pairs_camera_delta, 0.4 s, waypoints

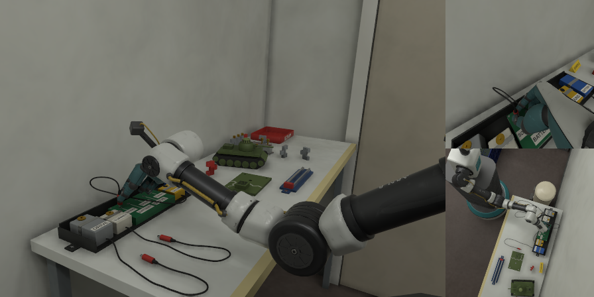R -244 115 846, -65 75 7, -19 -25 95, 0, tips 15 36 124, 16 57 125, 7 45 63, -10 43 56, -22 42 51. Base. Camera 406, 3 -96 -27

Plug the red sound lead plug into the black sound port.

position x=+1 y=+4 z=+0 grip=+1 thumb thumb_x=+2 thumb_y=+16 thumb_z=-6 index index_x=+3 index_y=-17 index_z=-7 middle middle_x=+0 middle_y=+0 middle_z=+0 ring ring_x=+1 ring_y=-1 ring_z=+0 little little_x=+1 little_y=+0 little_z=+0 | base forward=+0 left=+1 turn_left=+0.0
